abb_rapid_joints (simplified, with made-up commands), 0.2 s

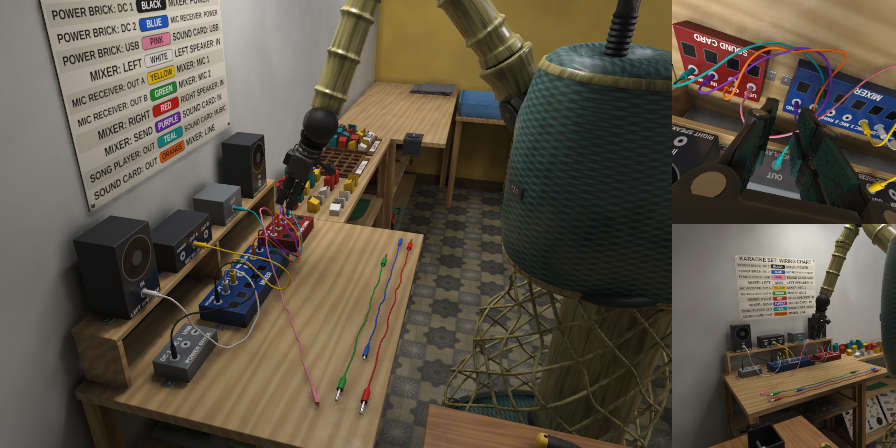R joints 145 12 1 125 -102 -18 114, 672 -307 202, 35 -16 -92, 40 92 -1, 24. Torso joints 667. Base. Camera 736 912 762, -14 -87 -46, -99 15 2
MoveAbsJ [144.9,12.4,1.4,125.5,-102.2,-17.7,114.5], v10, fine, tool0;
g_MoveTo 23.7;
Set_torso [666.5];
Set_base [0.0,0.0,0.0];

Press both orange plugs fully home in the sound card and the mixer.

MoveAbsJ [140.0,8.7,4.8,120.8,-96.3,-17.5,113.6], v300, fine, tool0;
Set_base [-0.1,0.0,0.0];
